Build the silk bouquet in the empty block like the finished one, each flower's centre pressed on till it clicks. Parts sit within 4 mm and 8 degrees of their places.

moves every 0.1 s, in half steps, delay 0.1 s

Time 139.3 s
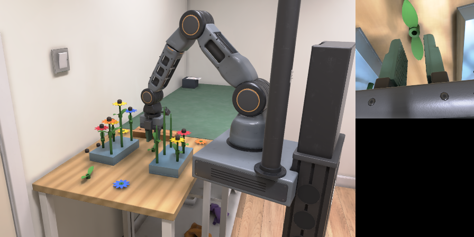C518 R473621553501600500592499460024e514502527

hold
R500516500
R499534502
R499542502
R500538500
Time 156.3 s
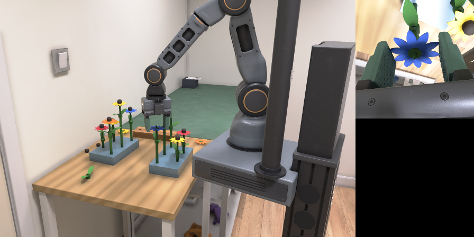C518 R479591508501600500596499529056e540482501

hold
hold
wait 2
R500488500
R498474499
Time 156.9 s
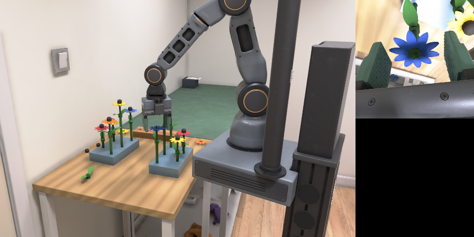C518 R480591508501600500596499529068e540482501

R497460497
R496454494500500500460
R499466497
R502480505
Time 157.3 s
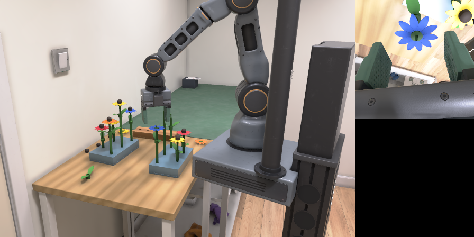C518 R479582507500600500596500529068e545481501

hold
R501498503
hold
hold
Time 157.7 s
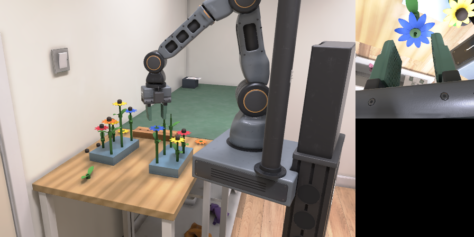C518 R479581508500600500596500529035e547481501

hold
hold
B503500506
B511500520
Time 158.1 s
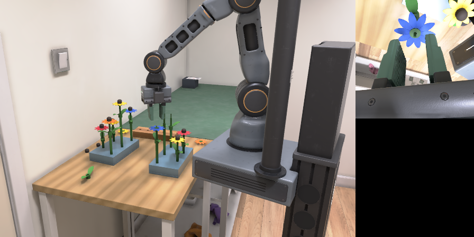C518 R479581508500600500596500529028e547481501

B520501538
R497500501 B527501551
B528501552
B523501542
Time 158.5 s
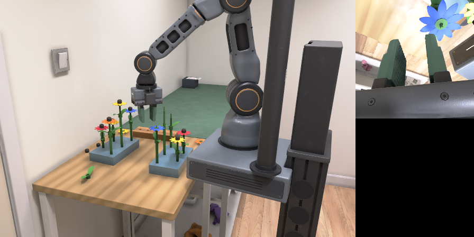C518 R470581502500600500592500540028e540481502

B513500524
hold
hold
hold
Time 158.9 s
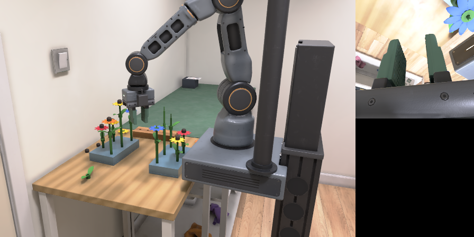C518 R465581497500600500589499546028e534481502

hold
hold
hold
hold
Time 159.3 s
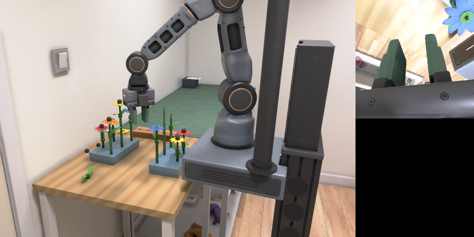C518 R465581498500600500589500546028e534481502

R497492514500498500500
R495484532500496500500
R489474562502490501500
R485468588504486501500
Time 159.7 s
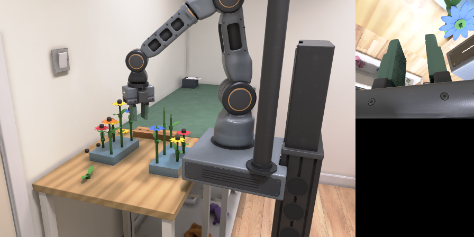C518 R465578503500600500588500548028e535481503

R481468605504480501500
R477470615505476504500
R474478618505474504500
R470484617505472504500
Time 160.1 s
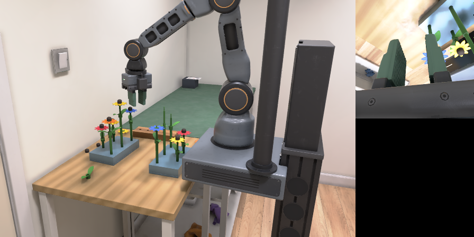C518 R460572525498600502580500561028e534481506

R466492617507470505500
R464502617507468505500
R460514611507468505500
R454526609505468504500
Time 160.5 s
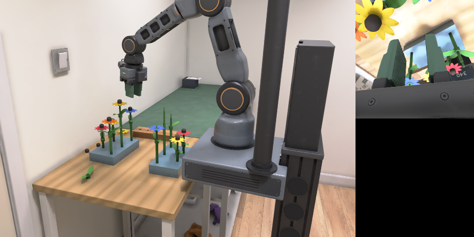C518 R453571550494600504564500577028e526483513

R448542601504466506500
R445554593504466508500
R443564580504468508500
R439576572504468506500
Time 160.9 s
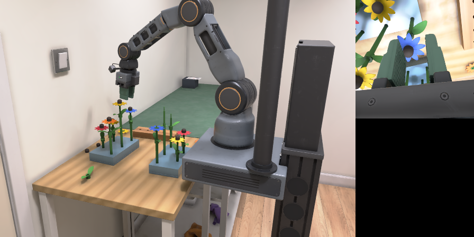C518 R442580571489599504543501590028e513491525

R439584561504470506500
R436590556504472508500
R437594548502472507500
R437598542502474507500
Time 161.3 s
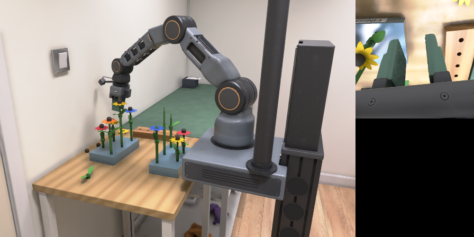C518 R429598584484599503523501597028e499506537

R441600535502478505500
R452594528502482505500
R469570517501488504500
R485546507501494503500
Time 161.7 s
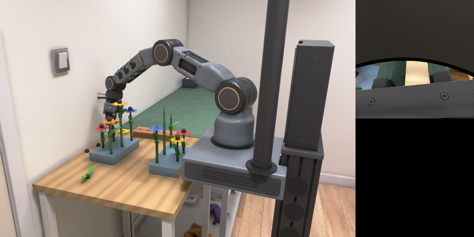C518 R418618591480598501507500600028e489527546

R494524500
hold
hold
R500500500
R500502500
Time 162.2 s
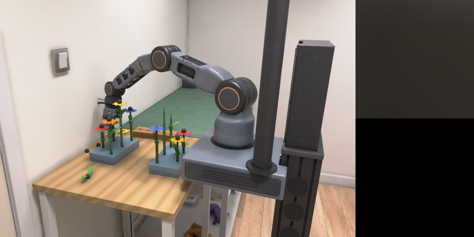C518 R417622592480598501506500600028e487533547

R500516500
R500532500
R500540500
R500536500
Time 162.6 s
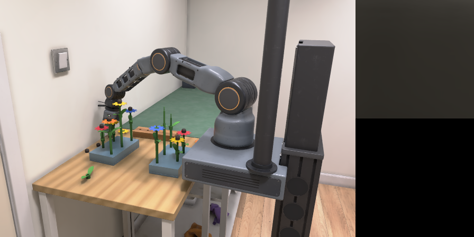C518 R417627592480598501506500600028e486535547

R500524500
R500516500
hold
R500502500
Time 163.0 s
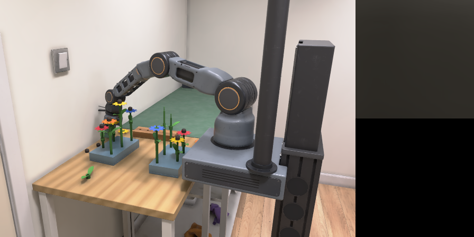C518 R417632592480598501506500600028e486539548

R500500500500498500472
R500500500
hold
hold
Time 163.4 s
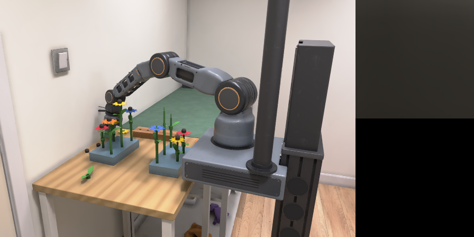C518 R417632592480598501505500600027e486539548

hold
hold
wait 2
R500484500
R500462500
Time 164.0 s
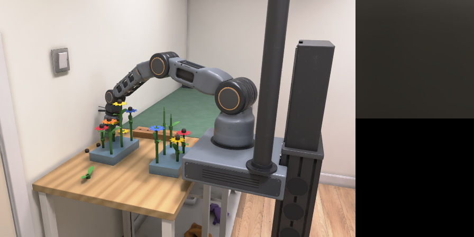C518 R417632592480598501505500600016e486539548

R505432498500502500500
R513410492500504500500
R527394484500512500500
R538392475498522499500
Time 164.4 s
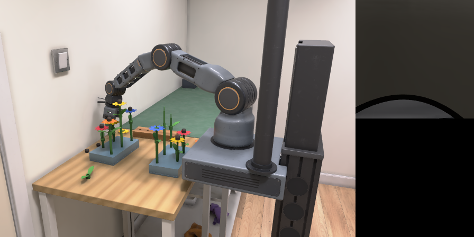C518 R418619591479598502506500600016e488529546

R548398466498532499500
R554406459498536499500
R559416451498540499500
R562426443499542497500
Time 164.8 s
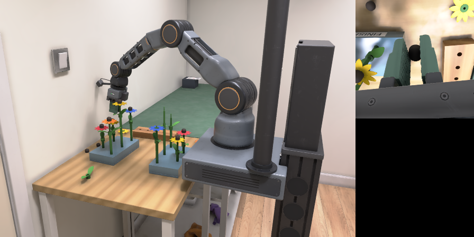C518 R428596584480598505527500596016e499507538

R565434436501544498500
R566442432501548498500
R564450425498550499500
R563458422498550499500
